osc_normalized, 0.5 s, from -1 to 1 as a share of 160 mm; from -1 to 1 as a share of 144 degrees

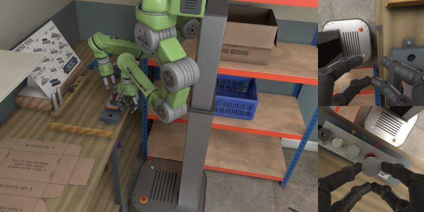R 353 -32 145, -13 -6 -99, -50 86 1, 25, tips 18 -19 146, 18 21 146, -18 5 146, -18 -6 146. L 231 70 109, 0 0 -100, 100 -10 0, 26, tips 18 21 147, 18 -21 147, -18 -6 146, -18 5 146. Base. Camera -97 1131 985, 13 -78 -62, -98 -19 3

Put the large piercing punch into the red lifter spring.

[0.001, 0.001, -0.116, -0.003, 0.001, 0.000, 0.84, 0.000, 0.000, 0.000, 0.000, 0.000, 0.000, 0.000, 0.000, 0.000, 0.000, 0.000, 0.000, 0.000, 0.000, 0.000, 0.000, 0.000, 0.000, 0.58, 0.000, 0.000, 0.000, 0.000, 0.000, 0.000, 0.000, 0.000, 0.000, 0.000, 0.000, 0.000, 0.000, 0.000, 0.000]
